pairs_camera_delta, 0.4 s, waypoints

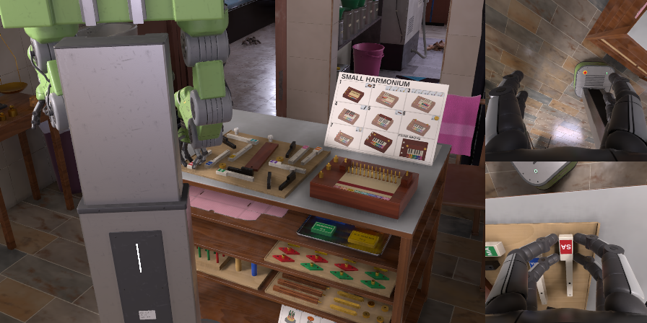R -188 4 2023, 4 89 45, -86 -20 47, 23, tips 18 -20 146, 18 19 146, -18 19 146, -18 -19 146. L -644 -134 1876, 3 89 45, 100 -4 0, 126, tips 18 74 147, 18 -74 147, -18 -74 147, -18 74 147. Base. Camera 1715, -4 -89 -45

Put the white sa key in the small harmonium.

R: position x=+1 y=+2 z=+1 rotation rx=+0.2 ry=+0.0 rz=+0.0 grip=-21 thumb thumb_x=+0 thumb_y=+19 thumb_z=-7 index index_x=+0 index_y=-27 index_z=-12 middle middle_x=+0 middle_y=-26 middle_z=-11 ring ring_x=+0 ring_y=+27 ring_z=-12 | L: position x=+0 y=+0 z=+0 | base forward=+0 left=+0 turn_left=+0.0
